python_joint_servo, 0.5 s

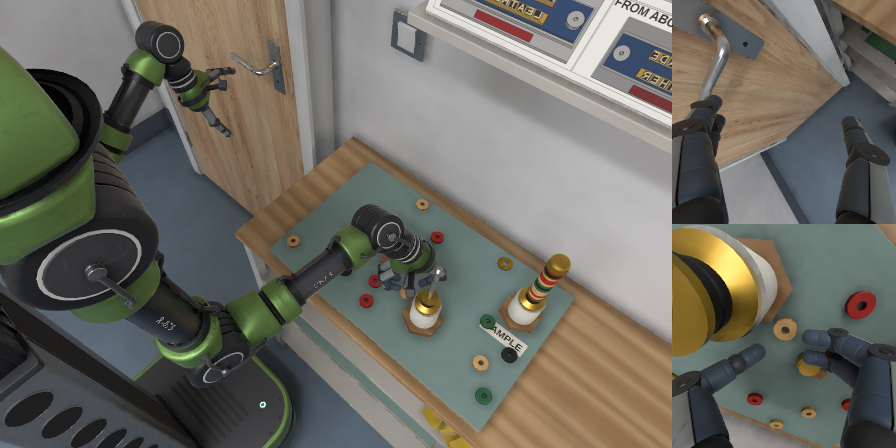R joints 9 0 98 -29 -65 -134, 508 -346 855, 3 -4 -100, -64 77 -5, 36, tips 0 -27 130, 12 26 130, -12 26 131. L joints 9 0 121 18 -116 28, 530 258 997, 64 10 -76, -61 -53 -59, 126, tips 0 75 145, 12 -74 147, -12 -74 147. Torso joints 702. Base. Camera 80 -552 1775, 39 39 -83, 68 -73 -2
right.servo_j([0.165, -0.008, 1.707, -0.510, -1.142, -2.345])
right.gripper.move(0.036)
right.move_thumb(0.000, -0.027, 0.130)
right.move_index(0.012, 0.026, 0.130)
right.move_middle(-0.012, 0.026, 0.131)
left.servo_j([0.151, -0.004, 2.104, 0.312, -2.017, 0.491])
left.gripper.move(0.126)
left.move_thumb(0.000, 0.075, 0.145)
left.move_index(0.012, -0.074, 0.147)
left.move_middle(-0.012, -0.074, 0.147)
torso.move(0.702)
base.move(0.000, 0.000, 0.000)

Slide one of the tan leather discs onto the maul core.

right.servo_j([0.164, -0.008, 1.627, -0.531, -1.072, -2.299])
right.gripper.move(0.034)
right.move_thumb(0.000, -0.025, 0.130)
right.move_index(0.012, 0.024, 0.130)
right.move_middle(-0.012, 0.024, 0.131)
